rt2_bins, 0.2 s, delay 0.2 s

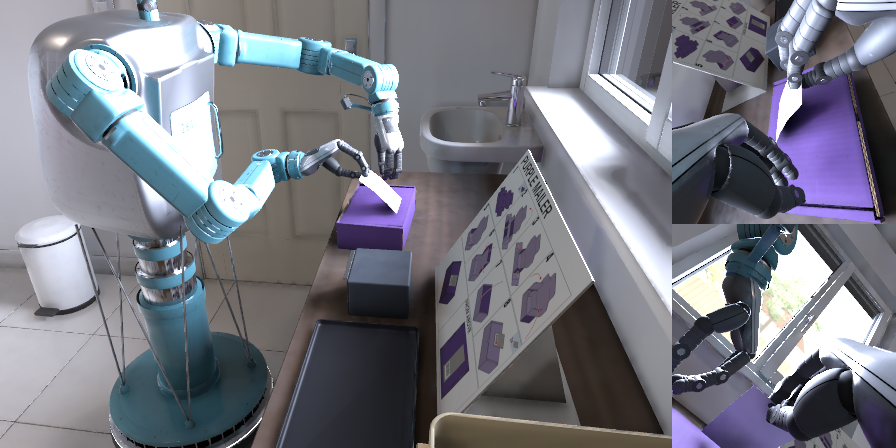R 508 51 146, 87 -6 -50, 50 -3 87, 0, tips 15 41 123, 21 52 124, 4 52 125. L 550 148 109, -10 17 -98, -50 85 19, 8, tips 16 -35 125, 21 -59 125, 4 -59 126. Base. Camera 657 -1038 586, -17 87 -46, 98 18 -4

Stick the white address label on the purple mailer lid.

0 122 128 117 128 128 128 254 128 128 128 128 128 128 128 128 128 128 128 128 128 128 128 233 128 128 128 128 128 128 128 128 128 128 128 128
